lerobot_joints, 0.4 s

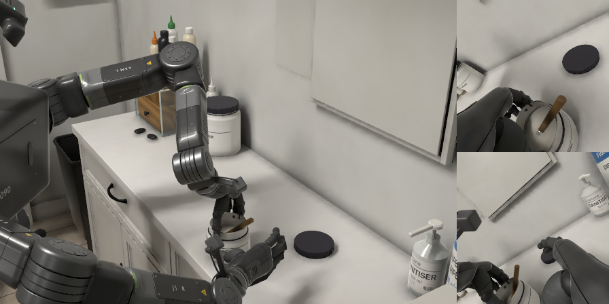R joints 91 17 -120 65 40 40 124, 557 97 118, -46 86 -20, 87 49 9, 96, tips 15 -27 114, 21 121 115, 4 121 116, -13 122 112, -28 116 93. L joints 113 28 -120 105 -103 96 -32, 495 201 84, 0 0 -100, -31 -95 0, 80, tips 16 -3 125, 21 -99 125, 4 -98 125, -13 -93 122, -27 -94 108. Torso joints 193. Camera 780 -892 811, -22 87 -43, 97 24 -1
{"right_j1.pos": 91.4, "right_j2.pos": 16.9, "right_j3.pos": -119.9, "right_j4.pos": 65.1, "right_j5.pos": 40.4, "right_j6.pos": 40.4, "right_j7.pos": 124.4, "right_grip.pos": 100, "right_thumb_x.pos": 15.0, "right_thumb_y.pos": -27.2, "right_thumb_z.pos": 114.0, "right_index_x.pos": 20.8, "right_index_y.pos": 120.9, "right_index_z.pos": 115.2, "right_middle_x.pos": 3.8, "right_middle_y.pos": 121.3, "right_middle_z.pos": 116.2, "right_ring_x.pos": -12.8, "right_ring_y.pos": 122.0, "right_ring_z.pos": 112.0, "right_little_x.pos": -27.9, "right_little_y.pos": 116.5, "right_little_z.pos": 92.9, "left_j1.pos": 113.2, "left_j2.pos": 28.0, "left_j3.pos": -119.8, "left_j4.pos": 105.1, "left_j5.pos": -103.2, "left_j6.pos": 96.0, "left_j7.pos": -32.3, "left_grip.pos": 84, "left_thumb_x.pos": 15.6, "left_thumb_y.pos": -3.3, "left_thumb_z.pos": 125.0, "left_index_x.pos": 21.2, "left_index_y.pos": -99.2, "left_index_z.pos": 125.1, "left_middle_x.pos": 4.4, "left_middle_y.pos": -97.8, "left_middle_z.pos": 125.3, "left_ring_x.pos": -12.6, "left_ring_y.pos": -92.7, "left_ring_z.pos": 122.0, "left_little_x.pos": -27.4, "left_little_y.pos": -93.5, "left_little_z.pos": 107.6, "t1.pos": 193.4}

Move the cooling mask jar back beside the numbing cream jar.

{"right_j1.pos": 91.4, "right_j2.pos": 17.0, "right_j3.pos": -119.9, "right_j4.pos": 65.2, "right_j5.pos": 40.4, "right_j6.pos": 40.3, "right_j7.pos": 124.3, "right_grip.pos": 100, "right_thumb_x.pos": 14.9, "right_thumb_y.pos": -27.9, "right_thumb_z.pos": 113.6, "right_index_x.pos": 21.0, "right_index_y.pos": 120.2, "right_index_z.pos": 115.5, "right_middle_x.pos": 3.8, "right_middle_y.pos": 121.3, "right_middle_z.pos": 116.3, "right_ring_x.pos": -12.8, "right_ring_y.pos": 122.0, "right_ring_z.pos": 112.0, "right_little_x.pos": -28.2, "right_little_y.pos": 118.2, "right_little_z.pos": 91.9, "left_j1.pos": 118.3, "left_j2.pos": 37.5, "left_j3.pos": -120.7, "left_j4.pos": 110.9, "left_j5.pos": -105.1, "left_j6.pos": 96.4, "left_j7.pos": -38.3, "left_grip.pos": 68, "left_thumb_x.pos": 19.4, "left_thumb_y.pos": -56.4, "left_thumb_z.pos": 112.4, "left_index_x.pos": 20.2, "left_index_y.pos": -65.4, "left_index_z.pos": 125.3, "left_middle_x.pos": 4.7, "left_middle_y.pos": -78.9, "left_middle_z.pos": 124.3, "left_ring_x.pos": -12.6, "left_ring_y.pos": -92.5, "left_ring_z.pos": 122.0, "left_little_x.pos": -27.3, "left_little_y.pos": -93.8, "left_little_z.pos": 107.9, "t1.pos": 193.7}
